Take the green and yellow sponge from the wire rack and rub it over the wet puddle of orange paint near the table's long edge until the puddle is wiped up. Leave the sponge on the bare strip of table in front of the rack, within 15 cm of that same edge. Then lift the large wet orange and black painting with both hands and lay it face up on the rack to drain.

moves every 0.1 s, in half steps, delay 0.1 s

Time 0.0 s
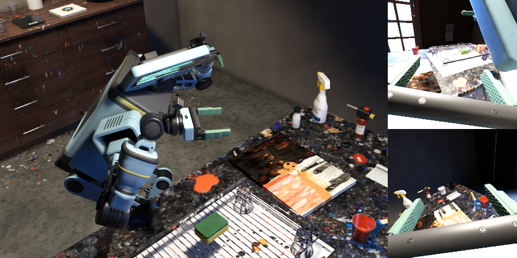C535 R516669502598507516516499401110e427731472 L505690632516506402402514485110e497752728

hold
R500496500 L500496500
R497486500e497488500 L497486500e495484504
R496474501e496476501 L497474500e489470506
R496462501e493464501 L497464500e487462506
R498456501e490452501 L498456501e488454505
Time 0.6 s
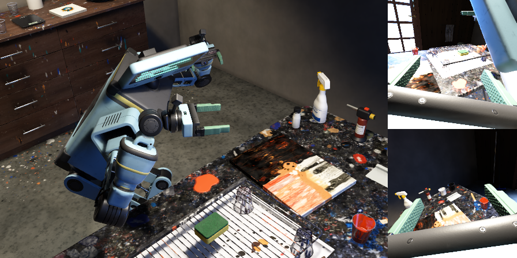C535 R515665502598507516516499401110e426728472 L505686632516506402402514485110e497748729

R500448500e484442500 L500448500e493446504
R500450500e484444500 L500450500500500497500e494450502
R499458498499500498500e490456501 L500460500e491460502
R502462499e492460499 L500464500500500500500e490462501
R502460499e492456499 L500460500e491460502
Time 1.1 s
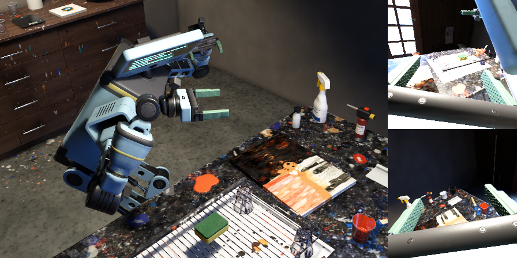C535 R515650502598506516516498401110e422711472 L504672632516506402402515485110e494733730

R500460500e490454501 L500458500e493458501
R500460500e492454499 L501460502e493458501
R500458500e492454499 L501460502e494458502
R500462500e493456501 L500462500e494460502
R500464500e493458501 L500462500e494462499
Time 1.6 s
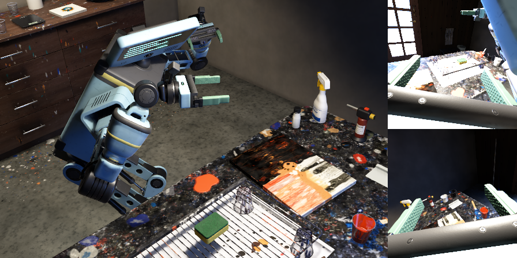C535 R515640502599506516516498401110e420701472 L504662633516506402402515485110e492724730

R500460500e492454499 L502460499e494460499
R501458502e492452499 L502458499e494456502
R501458502e492452499 L501458502e494456502
R502462499e493456501 L501462502e494460502
R502466499e493458501 L500464500e494462502
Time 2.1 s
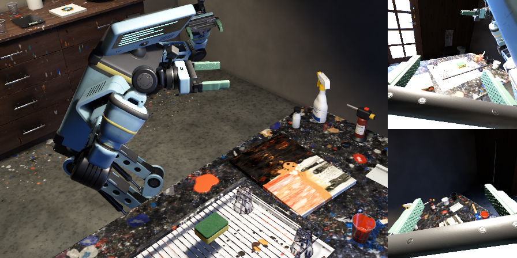C535 R515629502599506516516498401110e418688472 L505650633516506402402515485110e491712730

R502470499501500502500e494464499 L502470499e491468502
R503480500e500478500 L503482500e485476504
R503494500 L503494500500500503500
hold
hold
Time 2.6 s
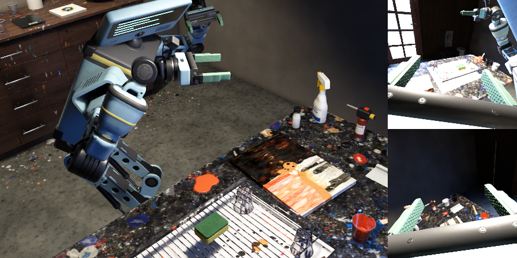C535 R516624502598507516516499401110e418681473 L505646633516507402402513485110e488705731

hold
hold
R498520494502506506500
R497546487504512515500
R493566482507518520500
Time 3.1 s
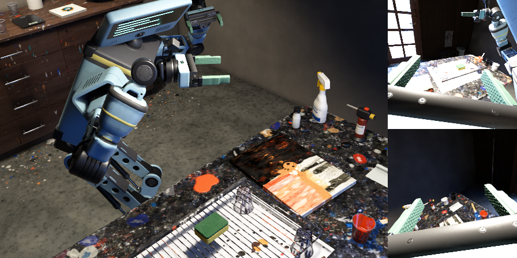C535 R515629500599511512512501401110e419684473 L505645633516506402402513485110e489705731

R489578478508522525500
R491584476509522526500
R491586476509522526500 L500500500
R489586478509522526500
R486586477509524526500
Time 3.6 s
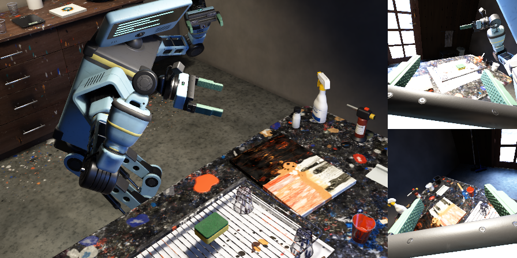C535 R512652494594534494490511401110e422696474 L505645632516506402402513485110e488705731

R486586477509524526500
R488586476509522526500
R488590476507522528500
R485592476507522528500
R484592477509522526500
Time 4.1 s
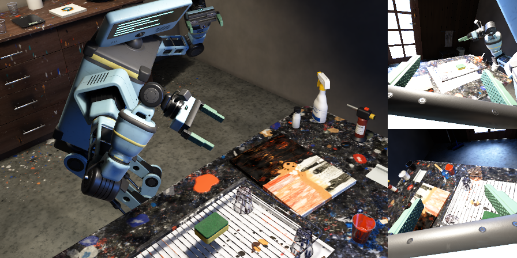C535 R509674488581555480468513406110e422703476 L505645632516506402402514485110e488705731

R484594477510524528500
R484594477509524526500
R484596477509522526500e480510504
R484598477509522526500e472502500
R482598476509522526500e477504501
